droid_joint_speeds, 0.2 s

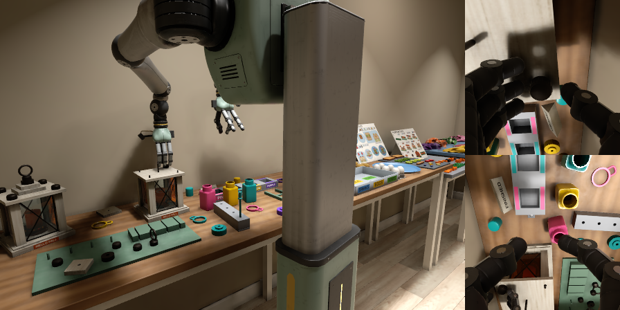R joints 115 39 -119 116 -70 12 -12, 478 -199 323, -1 0 -100, -100 7 1, 29, tips 0 -24 145, 23 103 129, 0 23 146, -23 101 131. L joints 90 1 -115 57 -68 13 -48, 623 29 197, 0 -1 -100, 96 -29 0, 34, tips 0 27 145, 23 -25 146, 0 -25 147, -23 -25 147. Torso joints 922. Base. Camera -416 543 426, 74 -65 -18, -66 -75 -2

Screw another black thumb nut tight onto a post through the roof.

[-0.01, -0.01, 0.00, 0.00, 0.00, -0.01, 0.01, 0.76, 0.000, 0.000, 0.000, 0.000, 0.000, 0.000, 0.000, 0.000, 0.000, 0.000, 0.000, 0.000, 0.30, 0.42, 0.13, 0.77, -0.12, -0.08, 0.71, 0.72, 0.000, 0.000, 0.000, 0.000, 0.000, 0.000, 0.000, 0.000, 0.000, 0.000, 0.000, 0.000, 0.005, 0.000, 0.000, 0.00]
